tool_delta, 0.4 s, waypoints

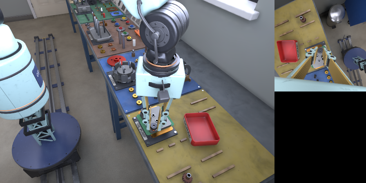R 59 494 360, 0 100 0, -99 0 10, 23. Camera 584, 0 69 72, 100 0 0

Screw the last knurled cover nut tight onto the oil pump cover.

R500500500500499558510
